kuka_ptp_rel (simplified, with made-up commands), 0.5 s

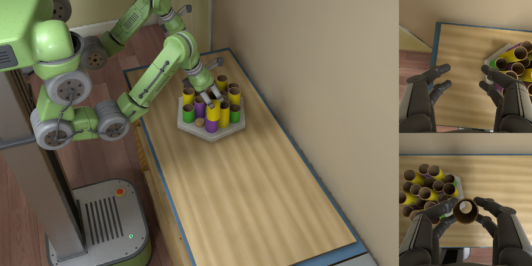R joints -7 -27 87 75 120 143 -143, 514 -155 239, 42 0 -91, 3 -100 1, 28, tips 18 -21 146, 18 23 146, -18 23 146, -18 -23 146. L joints 1 -24 79 77 129 133 -136, 537 212 210, 46 4 -89, 8 -100 0, 57, tips 18 37 146, 18 -36 146, -18 -36 147, -18 36 147. Torso joints 669. Base. Camera 146 -1099 1165, 22 64 -74, 95 -32 0

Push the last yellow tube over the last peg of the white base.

R: PTP_REL {A1 -12.90, A2 0.42, A3 -2.56, A4 0.83, A5 -3.32, A6 -0.81, A7 7.44}
R: GRIP(13.1)
L: PTP_REL {A1 9.31, A2 5.18, A3 -4.78, A4 -3.06, A5 7.32, A6 -5.19, A7 -2.92}
L: GRIP(57.1)
